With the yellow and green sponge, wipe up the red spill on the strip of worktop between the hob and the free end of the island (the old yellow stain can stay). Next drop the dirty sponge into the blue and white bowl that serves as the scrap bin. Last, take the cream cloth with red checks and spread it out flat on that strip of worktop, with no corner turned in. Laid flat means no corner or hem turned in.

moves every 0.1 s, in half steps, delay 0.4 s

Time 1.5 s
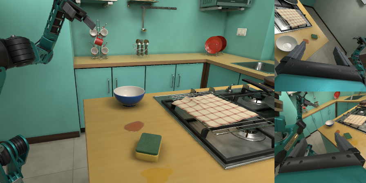C521 R432501315518531593597507479094e379542255 L447502448559542431446457428094e379542491

hold
L505504495500502500500
L511512486502506498500
L526526472505512495500
L539540454507520493500
L550550442507526493500
L555558437508528491500
L557560435510530490500
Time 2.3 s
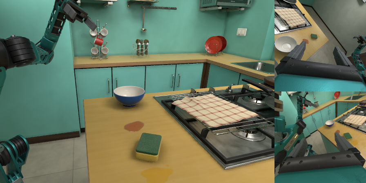C521 R432501315518531593597507479094e379542255 L450505445556543429442459430094e381543491

L557560433510530490500
L557562433510530492500
L557562435510530492500e567484500
L559562436510530490500e574480498
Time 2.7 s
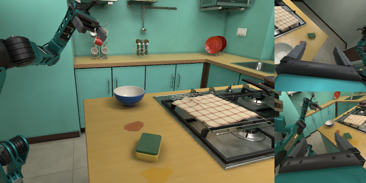C521 R432501315518531593597507479094e379542255 L462517431542544421425468442094e389544492

L559560436510530490500e574472496
L557562435510530490500e577468490
L557562437510528490497e587466480
L559562438510528492500
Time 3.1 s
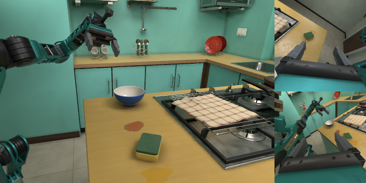C521 R432501315518532593597507479094e379543255 L474530417526548416411477460094e404540493

L559562436510530492500
L559562436510530490500
L559562438510530490500
L561562438510528490500
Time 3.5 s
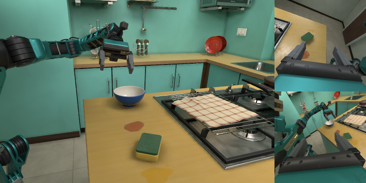C521 R432501315518531593597507479094e379543255 L487544403510553416403486480091e422533489

L561562438510528490500
L556560439508528491500e583486414
L553554445508526491500e574490410
L543542457507520493500
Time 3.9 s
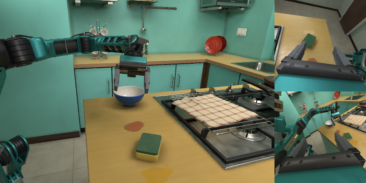C521 R432501315518532593597507479094e379543255 L499557389495559420400494502091e443526477

L528528471505514495500
L515514485
L505504495500502498500
hold
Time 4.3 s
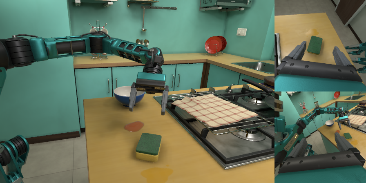C521 R432501315518531593597508479094e379543255 L511570376482565426403499523091e459524458

L500500500
hold
L500506498
L499512494
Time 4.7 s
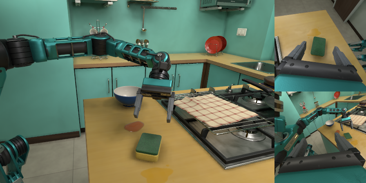C521 R432501315518531593597507479094e379543255 L512571375481566427403500525091e461525454

L497526483
L495542475500502500500
L493552470
L495552473500502500493
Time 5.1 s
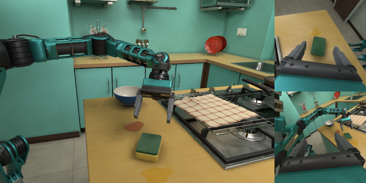C521 R432501315518531593597507479094e379543255 L512572375481566427403500525091e462525454

L494546478
L497540485500500500489
L498532489
L499524494
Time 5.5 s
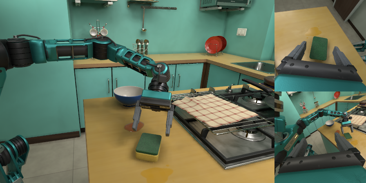C521 R432501315518531593597507479094e379543255 L511583369480566427404500527091e464529450

L499514496
hold
hold
L500500500500500500466
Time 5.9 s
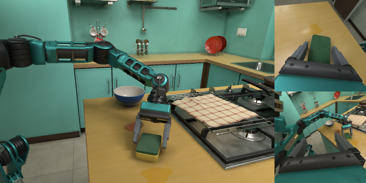C521 R432501315518531593597507479094e379543255 L510590366480566427404500527080e465533447

hold
hold
hold
hold
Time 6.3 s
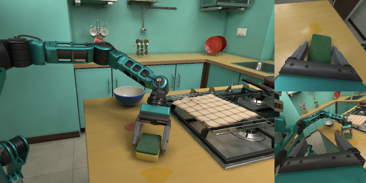C521 R432501315518531593597507479094e379543255 L510591366480565427404500527080e465533447

hold
hold
hold
L500500502
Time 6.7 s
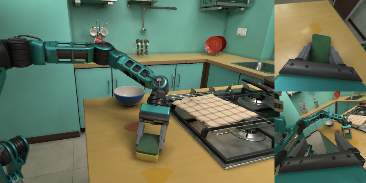C521 R432501315518531593597507479094e379543255 L510590366480565427404500527050e465533447

L499488506500500500496
L496474509
L493464517500496500500
L491462525500490500500
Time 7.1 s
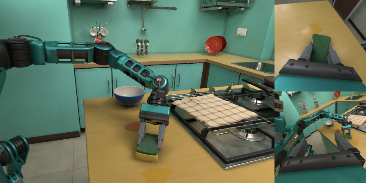C521 R432501315518531593597507479094e379543255 L510590366480565427404500527049e465533447

L494474521500478500500
L499488514500468500500e475482544
L500496510500464500500
L500498510500464500500
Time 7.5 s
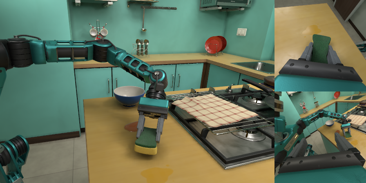C521 R432501315518531593597507479094e379543255 L509584370483566427403500523048e462530453

L502498513500464500500
L501498514500464500500
L499500516500464500500
L499500516500462500500
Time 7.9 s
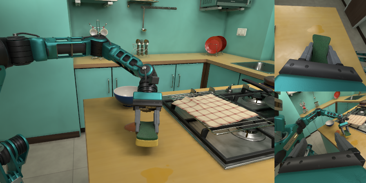C521 R432501315518531593597507479094e379542255 L509582372502566425400500497048e456527463

L499502518500462500500
L499504518500464500500e479506523
L499504518500464500500e483508517
L498504520502462502500e487508514
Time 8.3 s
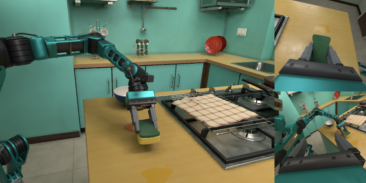C521 R432501315518531593597508479094e379542255 L509582376523566428405500469048e451525469

L499500518500462500500e487504514
L498504520500462500500
L500502520500462500500
L498502522500462500500
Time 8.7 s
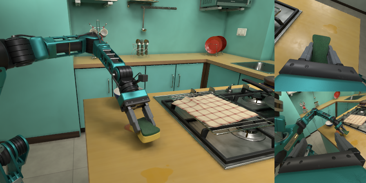C521 R432501315518531593597507479094e379542255 L508582380542566437417500444048e447526473

L496502522500462500500
L496502522500462500500
L496502520500462500500
L496502520500462500500
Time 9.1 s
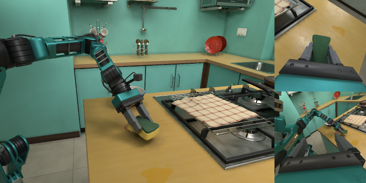C521 R432501315518531593597507479094e379542255 L508583384558566452436500423048e446527475

L496504522500462500500
L494504521500462500500
L492504521500464500500
L492502521500464500500
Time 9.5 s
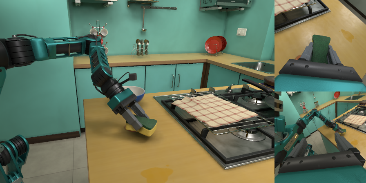C521 R432501315518531593597507479094e379543255 L507583389569566470460500408048e448528473

L492504523500462500500e524496470
L492504521500464500500e524492468
L494502519500470500500
L495502515502476500500
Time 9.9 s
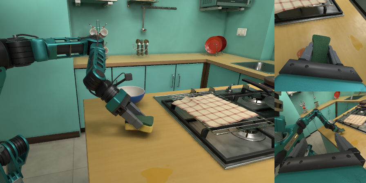C521 R432501315518531593597507479094e379543255 L505584394575566491488500401048e452528468

hold
L498500502500496500500
hold
L500500500
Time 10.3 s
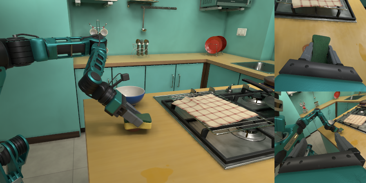C521 R432501315518531593597507479094e379542255 L504585398575566508511500401048e456527463

L502504500
L500514500
L502524500
L507530503
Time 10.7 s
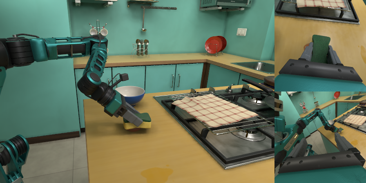C521 R432501315518531593597507479094e379542255 L503585398575565510513500401048e456527463

L512530512
L519518530
L515510548
L496508554
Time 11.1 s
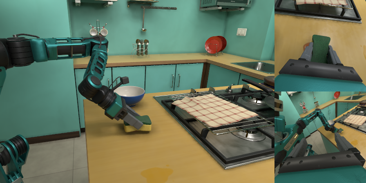C521 R432501315518531593597507479094e379542255 L504589398575566510513500401048e457529462

L471508545
L453506524
L447506498
L459506470
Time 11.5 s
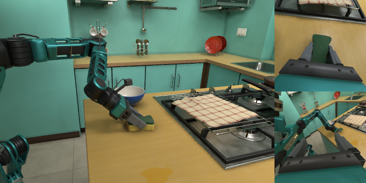C521 R432501315518531593597507479094e379542255 L506591406575565509513499401048e451530469

L476506453e541496455
L505506450e542494449
L532504459e532492459
L548504483e513494484
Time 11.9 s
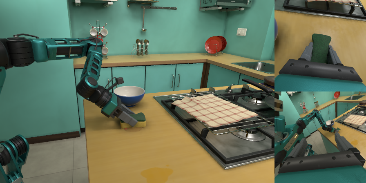C521 R432501316518531593597507479094e379542255 L497591405575565510513500401049e450531470

L551504510
L538504538
L517504552
L486506550
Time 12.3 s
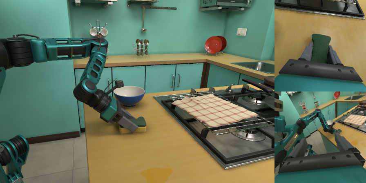C521 R432501315518531593597507479094e379542255 L502591399575565510513500401049e457529462

L462506538
L449506513
L448504486
L464498467
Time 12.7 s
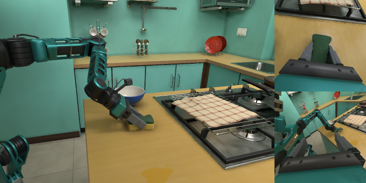C521 R432501315518531593597507479094e379543255 L504591408575565509513499401049e451529469

L481484462500496502500
L492450480500488502500
L497416506500480502500e503472493
L497404526500476502500e492466509
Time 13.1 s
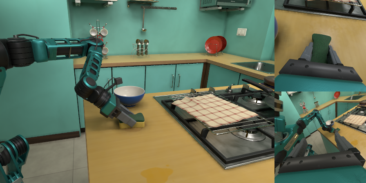C521 R432501315518531593597507479094e379543255 L496590404575565510513500401048e451530469

L498408540500474502500e484472519
L498432567500472502500
L499456591500472502500
L498480606500474500500
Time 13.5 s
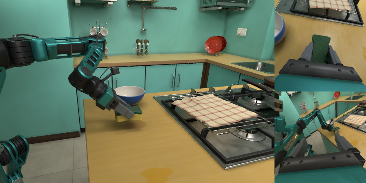C521 R432501315518531593597507479094e379543255 L495573407572566521528500404048e453525467

L498494607500476500500
L498502607500476502500
L498502607500476502500
L498502599500478500500
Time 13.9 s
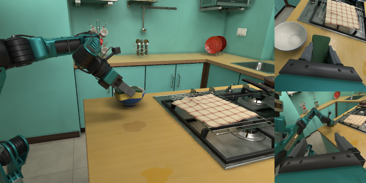C521 R432501315518531593597507479094e379543255 L495565424566567533545499411048e442526477

L498502587502482500500
L499500561502486500500
L499500536500492500500
L501500516500496500500
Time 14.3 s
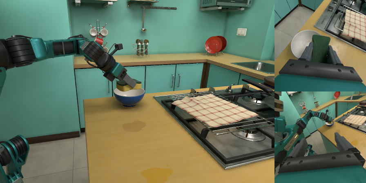C521 R432501315518531593597507479094e379543255 L494565447559568543560499420048e426531487

hold
hold
hold
hold
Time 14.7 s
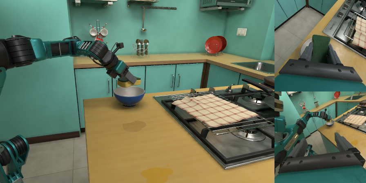C521 R432501315518531593597507479094e379543255 L494565456555568548565500424048e420533490

L500510500
L500522500
L498534500
L500544500e498506500
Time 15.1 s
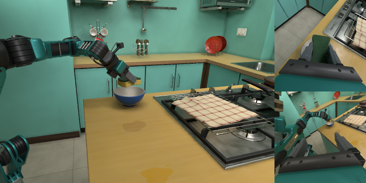C521 R432501315518531593597507479094e379543255 L494565456555568548565500424048e421533489

L500548500
L500546500
L500538500
L500526500500500500521
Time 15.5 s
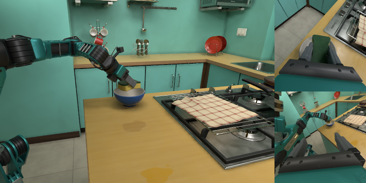C521 R432501315518531593597507479094e379542255 L494573456555568548565500424048e420533490

L500514500
hold
hold
hold
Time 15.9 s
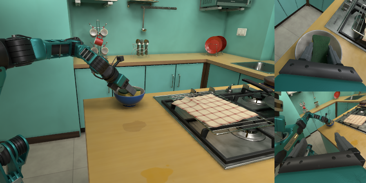C521 R432501315518531593597507479094e379542255 L494580456555568548565500424048e421533489

hold
L500498500
L500486500
L500472500
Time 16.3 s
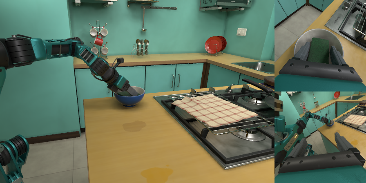C521 R432501315518531593597507479094e379542255 L494581456555568548565500424069e421533489

L502448498
L510432492500502500494
L535442474500506498500
L565462457503510496487
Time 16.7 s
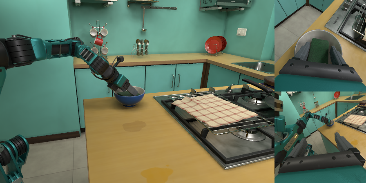C521 R432501315518531593597507479094e379542255 L494578456555568548565500424069e421533489

L584480445503512496500
L587492439503514496492
L589496437503514494500
L590496435503516494493
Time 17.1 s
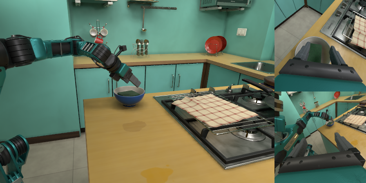C521 R432501315518531593597507479094e379542255 L502566451558567546562500422057e428531486

L590498435503516496500e561478444
L589498437501514494494e555476443
L584496443501514494500
L575496449503514496500
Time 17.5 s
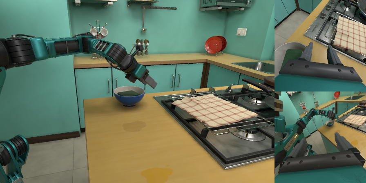C521 R432501315518531593597507479094e379542255 L521564438564564541554500416042e444526476

L554498463503510496500
L533500478501506496500
L514500488
hold
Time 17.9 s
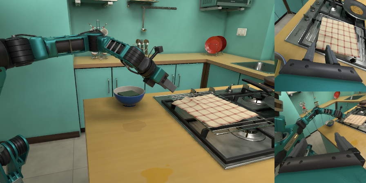C521 R432501315518531593597507479094e379542255 L541564424570562535544501410036e456522463

L500500500
hold
hold
hold
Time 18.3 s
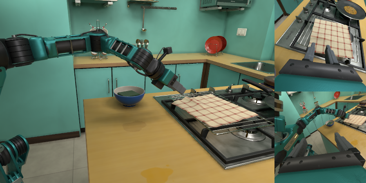C521 R432501315518531593597507479094e379542255 L544564422572561534542500409036e458522460

L506508503
L513516507
L523530508
L530540512500502500500
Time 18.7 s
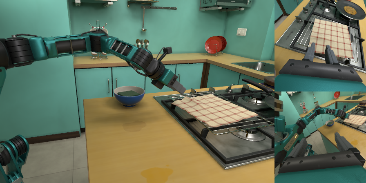C521 R432501315518531593597507479094e379542255 L544564422572561534542500409036e458522460

L530544514
L526542511
L517534507
L507528503
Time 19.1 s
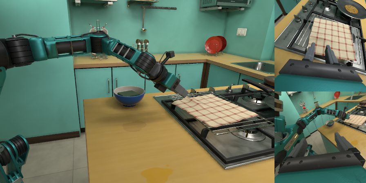C521 R432501315518531593597507479094e379542255 L549570424572561533542500409036e459524458

L502522500e501500496
L500518500500500500492
L500510500500500502500
L500510500499500504490
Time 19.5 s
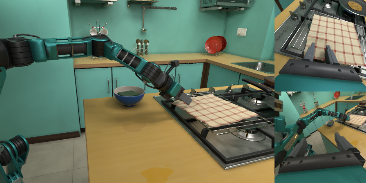C521 R432501315518531593597507479094e379542255 L553578425572561533542500409036e461527456

L500510500497500504490
L500508500497500504490
L500508500499500504494
L500508500499502504492
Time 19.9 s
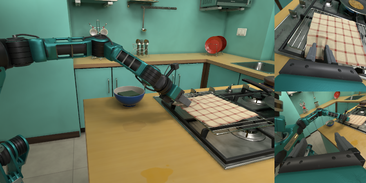C521 R431501315518531593597507479094e379542255 L553579426572561533542500409026e461527455

hold
hold
L500508500497500504500
L500506500
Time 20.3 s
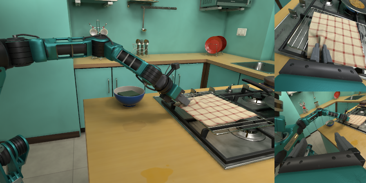C521 R431501315518531593597507479094e379543255 L553579425571562533541500409008e461526455

L498500500
L494494499
L485486495
L477484494
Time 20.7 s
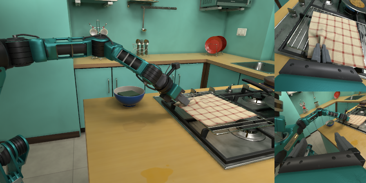C521 R431501315518531593597507479094e379543255 L553579425571563532541500409008e461526455

L479488494
L484494497
L493498497
L498500500
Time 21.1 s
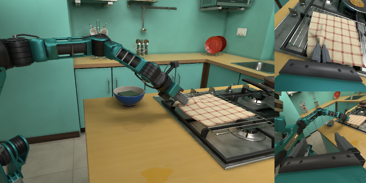C521 R432501315518531593597507479094e379543255 L550577425571564532541500409008e460526457

hold
hold
hold
L487504495
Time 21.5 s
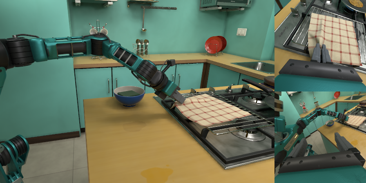C521 R432501315518531593597507479094e379543255 L548576424571563532541500409008e459525458

L471506491500500502500
L454508483
L439512476500498502500
L431516475500498502500
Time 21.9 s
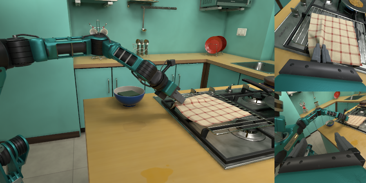C521 R432501315518531593597508479094e379543255 L547576424570564532541500409008e459525459

L434516473500500502500
L443520467499500504500e503496494
L454526461
L468532455
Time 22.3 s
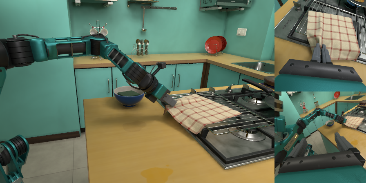C521 R432501315518531593597508479094e379543255 L534579419569565532542500409008e457526462

L476536455
L481534452500500502500
L481528448
L479518439
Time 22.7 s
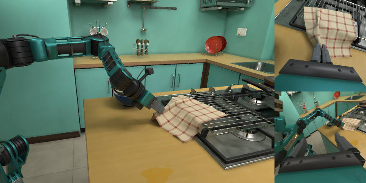C521 R432501315518531593597507479094e379543255 L524584411568566532542500409008e459527458

L478508435498500502500
L476504432e523498443
L474502432500500502500
L465500436
